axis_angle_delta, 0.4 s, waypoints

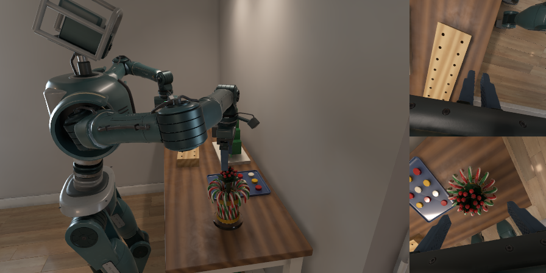R 436 -197 269, 1 0 -100, -43 -90 -1, 100. L 299 301 235, -2 0 -100, -100 6 2, 12. Base. Camera 196 -917 679, 21 89 -40, 97 -24 -3

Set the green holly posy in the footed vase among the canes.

right position: -4.6 -7.4 1.7; rotation: 0.57 0.23 0.79 0.1
left position: 0.0 0.0 0.1; rotation: 0.72 -0.44 0.53 0.5
base: 0.0 0.0 0.0
